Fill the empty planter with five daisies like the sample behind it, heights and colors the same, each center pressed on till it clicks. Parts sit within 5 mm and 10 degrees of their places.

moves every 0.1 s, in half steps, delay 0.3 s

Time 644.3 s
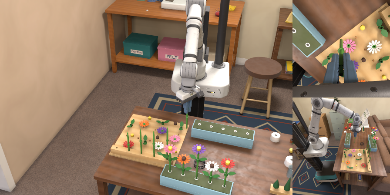C536 R544768586500600500424500435007e556668668

R610502514501474498500
R610502514500474500500
R610502514498474499500
R609502515500476497500
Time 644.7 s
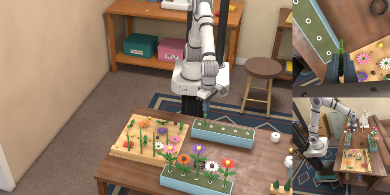C536 R567768589499600500437500422007e564666670

R606506516501476498500
R591510512501474498500
R573516510500474500500
R547516508500480500500
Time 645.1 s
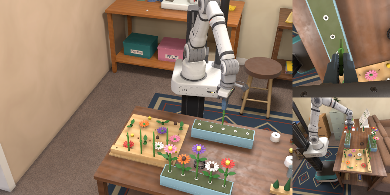C536 R592769593499600500454500411007e572666671

R526518505500486500500
R512516501500492497500
R504512501
hold
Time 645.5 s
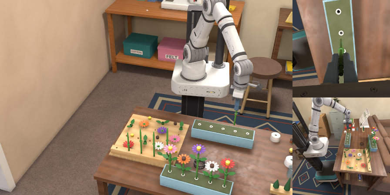C536 R601772594499600500466500406007e577668670

R500502500
hold
hold
R501516496
R500532493
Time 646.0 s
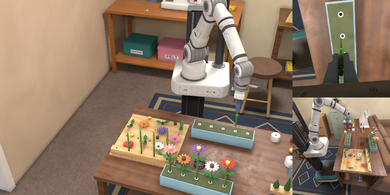C536 R602774594500600500467500406007e577668669

R499536494
R500532497
R499532502
R502540501
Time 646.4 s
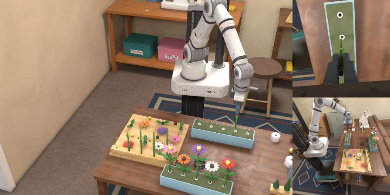C536 R602778593500600500467500406007e578670666

R500548500
R500546500
R499536502
R499522502
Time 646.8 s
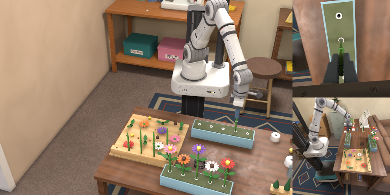C536 R602787593500600500467500406007e579672663

R500510500
hold
hold
hold
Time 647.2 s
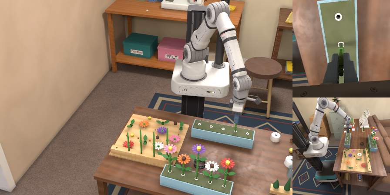C536 R602792593500600500467500406007e580674660

R499500502500500500510
hold
hold
hold
hold
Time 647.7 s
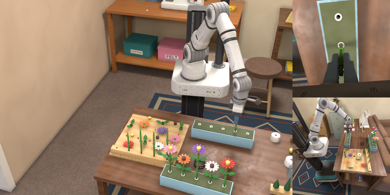C536 R602792593500600500467500406010e580674660

hold
hold
R500478500
R500452500
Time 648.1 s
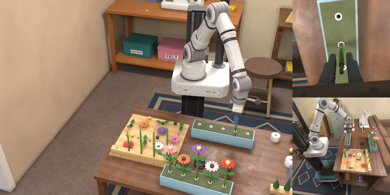C536 R602792593500600500467500406017e580674660

R498422499
R493406500500500500504
R471402498
R444412497
